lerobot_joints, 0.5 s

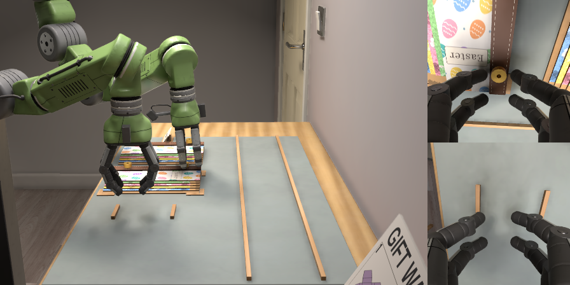R joints 10 -26 78 61 119 149 93, 452 -263 884, 0 0 -100, 96 28 0, 32, tips 18 -24 147, 18 23 146, -18 23 146, -18 -23 146. L joints -27 11 29 76 118 146 70, 513 -3 853, 9 2 -100, -23 97 0, 28, tips 19 22 146, 18 -22 146, -18 -21 146, -18 22 146. Torso joints 688. Base. Camera 814 -1230 1289, -19 94 -30, 98 19 -1
{"right_j1.pos": 9.7, "right_j2.pos": -26.3, "right_j3.pos": 78.5, "right_j4.pos": 61.0, "right_j5.pos": 118.7, "right_j6.pos": 149.0, "right_j7.pos": 93.0, "right_grip.pos": 25, "right_thumb_x.pos": 18.4, "right_thumb_y.pos": -24.1, "right_thumb_z.pos": 146.9, "right_index_x.pos": 18.4, "right_index_y.pos": 23.5, "right_index_z.pos": 146.1, "right_middle_x.pos": -18.4, "right_middle_y.pos": 23.4, "right_middle_z.pos": 146.2, "right_ring_x.pos": -18.4, "right_ring_y.pos": -23.4, "right_ring_z.pos": 146.3, "left_j1.pos": -26.9, "left_j2.pos": 10.7, "left_j3.pos": 28.9, "left_j4.pos": 76.3, "left_j5.pos": 117.8, "left_j6.pos": 145.6, "left_j7.pos": 70.5, "left_grip.pos": 22, "left_thumb_x.pos": 18.5, "left_thumb_y.pos": 21.8, "left_thumb_z.pos": 146.3, "left_index_x.pos": 18.4, "left_index_y.pos": -22.1, "left_index_z.pos": 146.2, "left_middle_x.pos": -18.4, "left_middle_y.pos": -21.3, "left_middle_z.pos": 146.2, "left_ring_x.pos": -18.4, "left_ring_y.pos": 21.8, "left_ring_z.pos": 146.3, "t1.pos": 688.4, "forward.pos": 0.0, "left.pos": 0.0, "turn_left.pos": 0.0}

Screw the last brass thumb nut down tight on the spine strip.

{"right_j1.pos": 9.7, "right_j2.pos": -25.5, "right_j3.pos": 76.1, "right_j4.pos": 62.7, "right_j5.pos": 118.5, "right_j6.pos": 149.3, "right_j7.pos": 92.7, "right_grip.pos": 25, "right_thumb_x.pos": 18.4, "right_thumb_y.pos": -24.5, "right_thumb_z.pos": 146.5, "right_index_x.pos": 18.4, "right_index_y.pos": 23.2, "right_index_z.pos": 145.9, "right_middle_x.pos": -18.4, "right_middle_y.pos": 23.5, "right_middle_z.pos": 146.1, "right_ring_x.pos": -18.4, "right_ring_y.pos": -23.1, "right_ring_z.pos": 146.3, "left_j1.pos": -27.2, "left_j2.pos": 13.7, "left_j3.pos": 25.1, "left_j4.pos": 76.1, "left_j5.pos": 105.2, "left_j6.pos": 157.7, "left_j7.pos": 122.9, "left_grip.pos": 22, "left_thumb_x.pos": 18.5, "left_thumb_y.pos": 21.8, "left_thumb_z.pos": 146.3, "left_index_x.pos": 18.4, "left_index_y.pos": -22.2, "left_index_z.pos": 146.2, "left_middle_x.pos": -18.4, "left_middle_y.pos": -21.2, "left_middle_z.pos": 146.1, "left_ring_x.pos": -18.4, "left_ring_y.pos": 22.1, "left_ring_z.pos": 146.4, "t1.pos": 693.0, "forward.pos": 0.0, "left.pos": 0.1, "turn_left.pos": 0.0}
